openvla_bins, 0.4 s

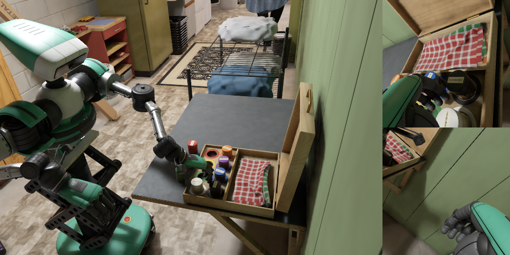R -255 243 832, 21 83 52, 96 -8 -28, 35, tips 15 22 124, 21 71 125, 4 72 125, -13 72 122, -27 73 109. L 30 207 1095, 8 83 55, -93 27 -27, 65, tips 15 -3 124, 21 -83 125, 4 -83 126, -13 -81 122, -29 -83 109. Base. Camera 837, -8 -83 -55

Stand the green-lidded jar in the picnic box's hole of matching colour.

128 128 128 128 128 128 92 128 128 128 128 128 128 128 128 128 128 128 128 128 128 128 128 127 127 128 128 128 157 128 124 128 128 128 128 128 128 128 128 128 128 128 128 128 128 128 128
